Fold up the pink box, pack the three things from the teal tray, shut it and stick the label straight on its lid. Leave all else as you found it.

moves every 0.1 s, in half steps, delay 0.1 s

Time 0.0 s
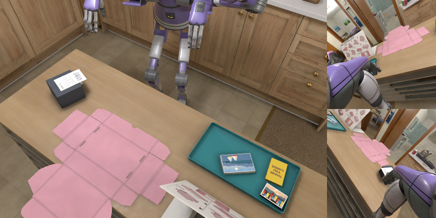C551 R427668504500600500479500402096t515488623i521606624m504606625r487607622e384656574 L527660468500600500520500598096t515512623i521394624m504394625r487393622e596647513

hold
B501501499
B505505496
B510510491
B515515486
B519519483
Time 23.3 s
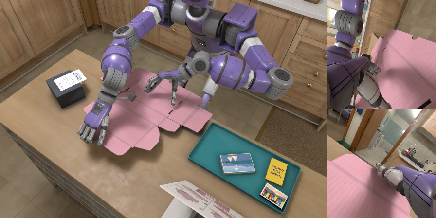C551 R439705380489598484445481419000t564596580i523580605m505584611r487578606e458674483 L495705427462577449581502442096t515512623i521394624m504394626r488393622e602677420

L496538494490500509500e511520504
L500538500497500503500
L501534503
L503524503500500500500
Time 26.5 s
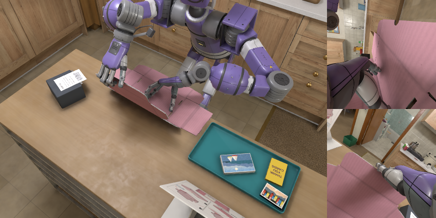C551 R460664413500600500443500418000t564596580i523581605m505584611r487578605e448653494 L493712426455570444581504441096t515512622i521394624m504394626r488393622e605683421

Re497496503 Lt509496501e499494502
R501502498e497494503 Le499494504
Re499492504 L501516498t509497500
R498504499r500499500e496494505 Le499494504
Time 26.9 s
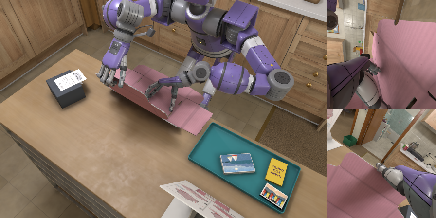C551 R460664413500600500443500418000t564596580i523581605m505584611r487578605e448652494 L493712426456570444581504441096t516512623i522394624m504394626r488393622e605681422

Re495490507 Lt508497501e500486504
Re495486509 Lt505497501e500484506
Re495488507 Lt503496501e500488506
Re495488507 Lt502496500e500486506
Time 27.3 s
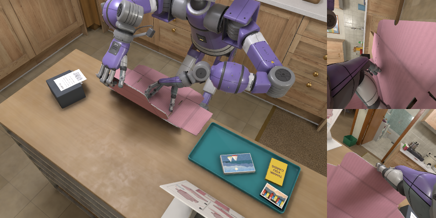C551 R460664413500600500443500418000t564596580i523581605m505584611r487578606e447650495 L493712426455570444580504441096t516512622i521395624m504394626r488393622e606678423

Rr501499500e495486507 Lt501496500e498484506
Re495486507 Lt500496500i504502500e497484507
Re495482509 Lt504497501i504502500e497482507
Rr500499500e496482509 Le495480507
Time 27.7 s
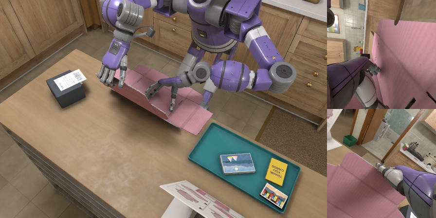C551 R460664413500600500443500418000t564596580i523581605m505584611r487578606e446647497 L494712426455570444580504441096t514511622i521394624m504394626r488393622e606674424

R501504498e497484507 Lt504496502i504501500e495482507
Re497482507 Lt500496501i504500500e495482509
Re496480509 Lt504497501e495482509
Re496480509 Li504499499e495480509
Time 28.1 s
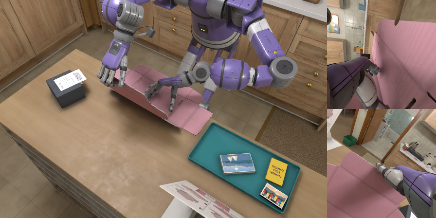C551 R460664413500600500443500418000t564596580i523581605m505584611r487579606e446643498 L494712426455570444580504441096t514511622i521395624m504394626r488393622e606670426

Re498482510 Lt501496501i504498499e493480508
R498502499e499480508 Lt504497501e492482510
Re501480509 Li504498499e492482510
Rr499499500e501480509 Lt505497501i505497499e492480510
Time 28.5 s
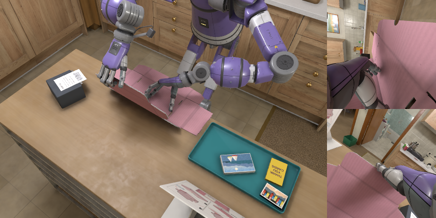C551 R460664413500600500443500418000t564596580i523581605m505584611r487579606e446639500 L494712426455570444581504441096t514511622i521394624m504394626r488393622e606665428

Re503478510 Lt500497501e491480512
R500502500e505476510 Lt503498501i504497499e491480512
Rr500499500e505474510 Lt504498501e490480513
Re506472511 Lt503498501e490478515
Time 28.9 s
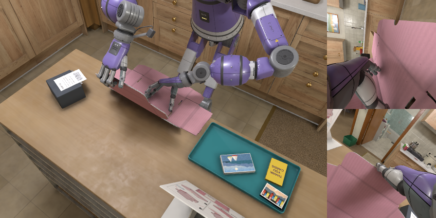C551 R460664413500600500443500418000t564596580i523581605m505584611r486579606e446634502 L494712426456570444581504441096t514510623i521392623m504394626r488393622e605660430

Re509472510 Lt505498500i504499499e488476515
R500500500r501499500e510474508 Li504500499e488478515
Re510478508 L501512498e490482513
Re509484505 Lt503498501e491488512
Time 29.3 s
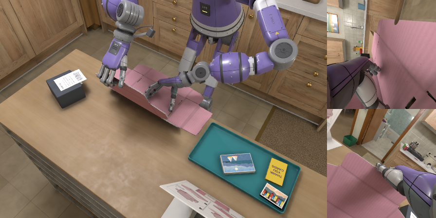C551 R460664413500600500443500418000t564596580i523581605m505584611r487579606e448628504 L494712426456570444581504441096t515510622i521392623m504394626r488393622e603654433

R501498498e507486505 Lt504498501e492490510
Rr500499499e505488504 L501510498t502498501
Lt505498500
R500496500e503494503 Lt503498500e496498505
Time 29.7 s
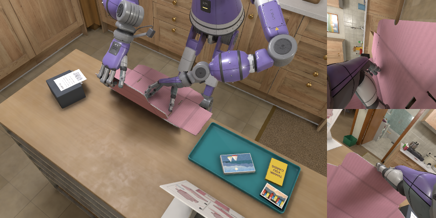C551 R460664413500600500443500418000t564596580i523581605m505584611r487579606e450625505 L494712426456570444581504441096t514511622i521393623m504394626r488393622e602651435

R500496500e501496503 Lt504498500
Rt501499500r500498500e502496501 Lt505498501i505499499
R498502499 Lt504498501i504499499
Lt502497501
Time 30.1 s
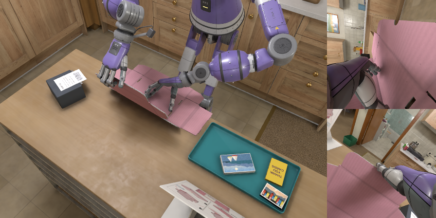C551 R460664413500600500443500418000t564596579i523581605m505584611r487578606e450625505 L494712426456570444580504441096t514511622i521393624m504394626r488393622e602651436

Lt504498501
Lt504498501
Li505498499
R503496503
R517488524r500499500
R532480549r500500499
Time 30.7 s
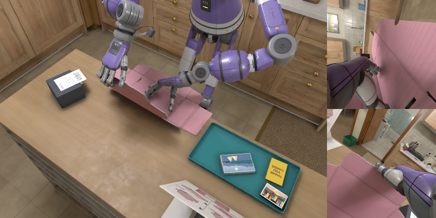C551 R460664414500600500443500418000t565595579i523581605m505584611r487578606e450625505 L494712426456570444581504441096t514510623i521393623m504394626r488393622e602651436

R548480570r500500499 Lt503498500
R555484579t499500500r500499500e472494534 Lt505498500
R559490585503500499500r500499501e475494531 Li504498499
R559498585506500496500e482500525 Lt502498501
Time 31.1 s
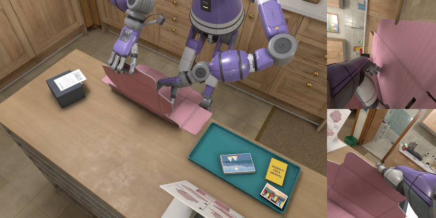C551 R469660427500600499443499418000t565595579i523581605m505584611r487579605e444624512 L494712426456570444581504441096t514510622i521392623m504394626r488393622e602651436

R559506585513500490500e489506517 Lt504498501
R557512584520500486500e494506510 Lt503498501i504498499
R555522579523500485500 Lt505498500
R554530577523500485500 Lt500498500
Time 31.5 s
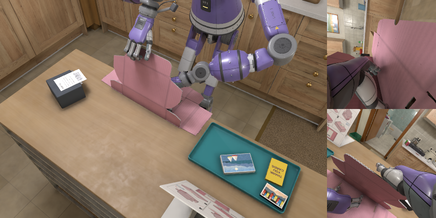C551 R481661445505600506443508418000t564595579i523581605m505584611r487578606e441625516 L494712426456570444580504441096t514510623i521392623m504394626r488393622e602651436

R548534566523500485500e499514504 Lt503498500
R540538558520500486500e495498507 Lt505499501i504498499
R529532541514500491500e496496505
R520524527511500494500r500501500
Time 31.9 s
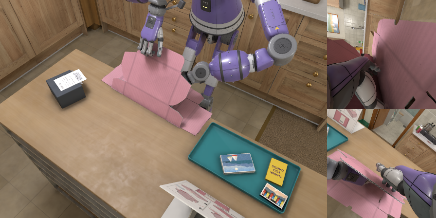C551 R492668460515597521445526421000t564595579i523581605m505584611r487578606e441627517 L494712426455570444580504441096t514510622i521392623m504394626r488393622e602651436

R511516515508500495500 Lt503499500
R505508508m500499501 Lt500498500
R502506505 Lt505499500
R500500500 Li504498499
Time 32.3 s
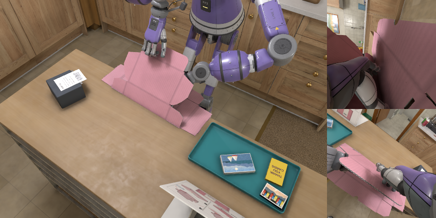C551 R495671465518595526446532422000t564595579i523581605m505586610r487578606e441628518 L494712426455570444581504441096t513509623i521392623m504394626r488393622e603652436

R491482490503500499500
R482460480m500497501
R473444475501500498500e499460497 Lt504499501
R469434475501500498500m500498500e494438504 Lt505499501i503499499
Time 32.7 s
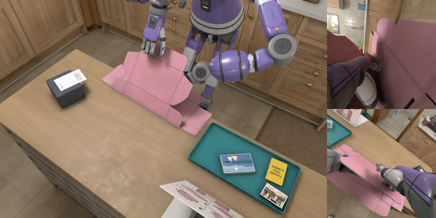C551 R494667463519594527446533423000t564595579i523581605m505584612r487579606e441626517 L493712426455570444580504441096t514509623i522391623m504394626r488393622e602651436

R464422482501500498500e495434507 Lt504499500
R464420494e492444514
R458438525497500503500e479446543 Lt505499500
R456468554493500506500m500501499e466464571 L501506496t503495503i501503501m500502500r500503500
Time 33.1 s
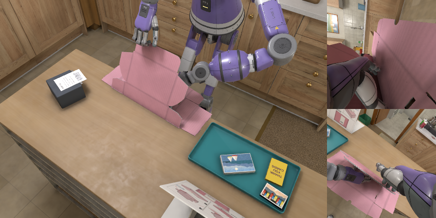C551 R487651460520594528446534423000t564595579i523581605m505583612r487579606e439614519 L493712426456570444580504441096t514509623i521391623m504394626r488393622e602651436

R458488565492500505500e466486577 L501490496502498494500t502496502i500507502m500504499r500505500
R468500554494500504500 L499474497507498492500t501497501r500505500
R481502531m500501500 L496472494516498487500t501500500i500505501m500505500r500504500
L493482495522500483500i500500499
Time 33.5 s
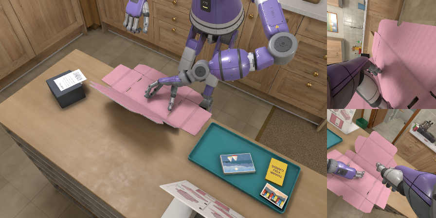C551 R478648471516596523445528421000t564595579i523581605m505584611r487579606e433610533 L494710426458573446581503441091t515505625i521401626m504398625r488398622e602648434

L491492495525500480500t500502500i500498499
L491492496525500480500
L493492495524500483500i500496498e444422483
L495494496520498486500i500496498e452440490
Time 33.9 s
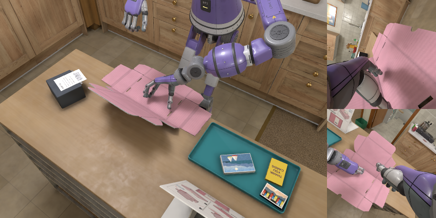C551 R478647472516596523445528421000t564595579i523581605m505584611r487579606e432610535 L492708426468585458581502442090t515508624i521405627m504401625r488400622e592632428

L497496497512498492500t500494502i500495499m500502500
Lt500480503i500503500m500506500
Lt500499500i500497498m500499500
Li500497498
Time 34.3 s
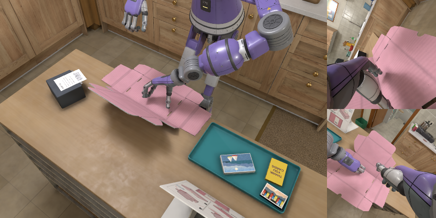C551 R478648472516596523445528421000t564595579i523581605m505584611r487579606e432610535 L492707425474590466581502442082t515501626i521404627m504404625r488400622e586625427

hold
Rt508491506i500502506m500501501
Rt512463525i499510516m500504505r500504504
Rt495432540i498519518m499514511r500513511
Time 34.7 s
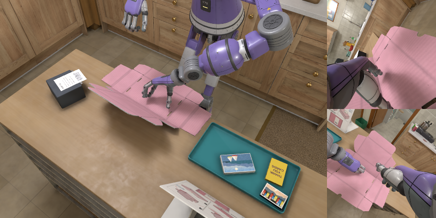C551 R478648472516596523445528421000t566594581i523582607m505584611r487579606e432610535 L492707425474590466582502442087t515505625i521405627m504401625r488400622e586625427

Rt456413537i498521510m499516511r501521514 Lt500490501i500497499m500503500
Rt443430520i499509504m499515508r501518510 Lt501477502i500504501m500507500
Rt460458503i500502501r501514504 Lt501467500i500511501m500510500
Rt482481497i500501500m500504501 Lt501474499i500511501
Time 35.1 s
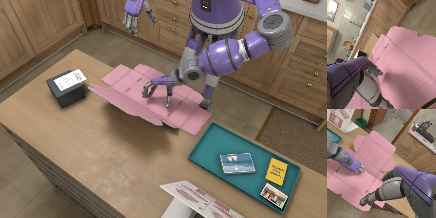C551 R478648472516596523445528421083t536506626i521605624m504602624r487600621e432610535 L492707425474590466582502442075t515495626i521407628m504404625r488400622e586625427

Rt492493498 Li500510499
Li500506499
Lt499522499i501495497m500503500r500512500
Rt499500500 Lt499529499i501487498m500497500r500507500
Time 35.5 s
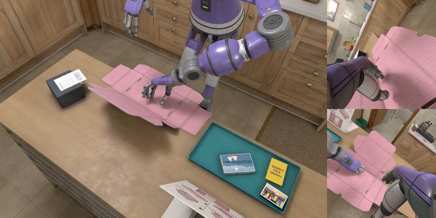C551 R478648472516596523445528421096t516488623i521606624m504606625r488607622e432610535 L492707425474590466582502442039t516470625i520421628m504411625r488400622e586625427

Lt499530499i500482498m500490500r500499500
Lt500518499i500487499m500489500r500492500
hold
R500502500t500501500i500498500m500497500r500498500 L500500500501500498500t500503500
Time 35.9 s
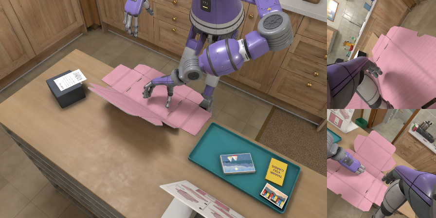C551 R478648472516596523445528421096t515488623i521606624m504606625r488607622e432610535 L492707425474590466582502442084t515502625i521403625m504403626r488403622e586625427

R503528499494502504500t500507501i500493501m500492500r500493500 L503502497507500492500i500499500
R507562498488504508500t500512501i500488501m500487500r500488500 L506502496517500485500e491508501
R510588497485506511500t500515501i500486501m500487501r500489500 L507504494525502480500
R511604494483508515500t499513500i500488500m500488500r500489500 L507502492528504477500
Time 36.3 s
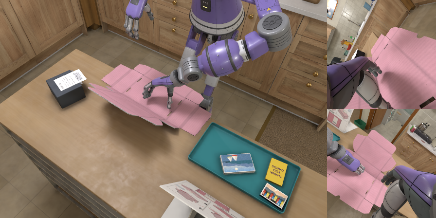C551 R478653472513597519443523421088t516495624i521598625m504598625r488599622e432613535 L493707425479594471582501442090t515506625i521401625m504401625r488400622e586626427

R511612494485510516500t500508500i500496500m500497500 L509504493528504477500
R511610494490510515500t500502500m500499500r499500500e512558475 L507502494526502478500
R511614494487510516500t500503500i500499500m500499500r500497500e516564474 L507510494522500481500
R511610494480508518500t500515499i500491500m500495500r500496500e519568478 L503520497517500485500
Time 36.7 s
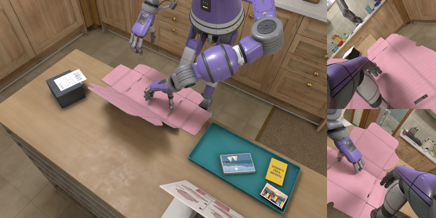C551 R480676470504600509437509423067t515507624i521588626m504589625r488590622e434625531 L495708424495599491580499440089t515505625i521401625m504401625r488400622e581630428

R515592499478506517500t500501500i500497500m500497500r500497500 L503530497510502491500
R517564507479502515500r500499500 L503532499
R517544507480502514500 L504528500
R517542507482502514500 Lm499499501
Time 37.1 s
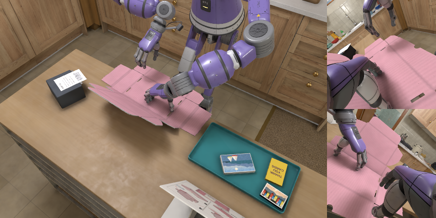C551 R483695470492600495433491426059t515511624i521584626m504586625r488587622e438638527 L496711424500600500580500440089t515505625i521401625m505402624r488400622e576634429

R522548511478500517500e527548480 Lm499499502
R530552518472498521500e537556478 L504524500m499498502
R530550518469496524500e543562478
R522544511469498524500e544564487 Lm499497503
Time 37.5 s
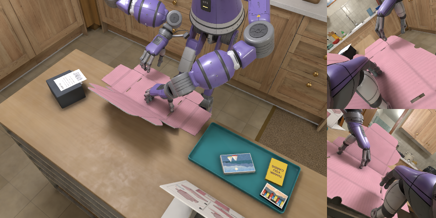C551 R487705472479596479436471429062t515508624i521585626m504586625r488587622e444648523 L495712424499600500580501440090t515506624i521401625m505402624r488400622e576635429

R511534500472500523500e538566508 Lt500498500
R499526491474500522500e530564529 Lm498497503
R486514482483500515500e511542532 Lm498496503
R479504472e497520529 Lt501498500
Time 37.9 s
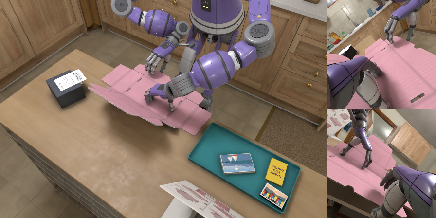C551 R490712472464584460444446437062t515508624i521585626m504586625r488587622e452662525 L496711424498600500580501440090t515506624i521401625m505402625r488400622e577635429

R483486476e491506524
R491468490e491502522 Lm498496502
R494458493501500496500e489500522 Lt501498501
R491458490507500494500e487498523 Lm498495502
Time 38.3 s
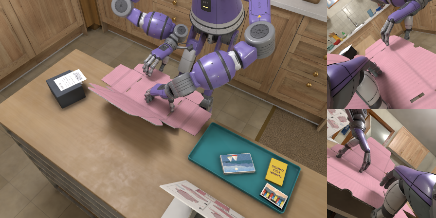C551 R487709469462582458445443439064t515506624i521585626m504586625r488587622e451664530 L496711424498600501580502440089t515506624i521401625m504402625r488400622e577635429

R486460482511500489500t500504500e486494520
R482462476514500486500t500506500e482484512
R477466472517500483500t500507500 Lm498495501
R474472466519500484500t501508500 Lm499495501
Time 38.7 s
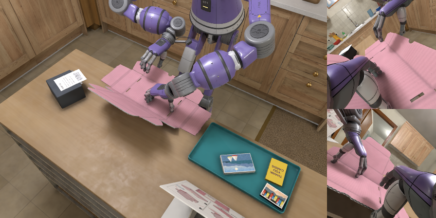C551 R485702466467587464441451435067t514503624i521585626m504586625r488587622e448663534 L496711424498600501580502440089t515505624i521401625m504402626r488400622e577635429

R470478461520500482500t501509500 Lm499495501
R469484458520500482500t502509500
R466492455517500485500t502510501
R464500454514500486500e487474489 Lm500495501
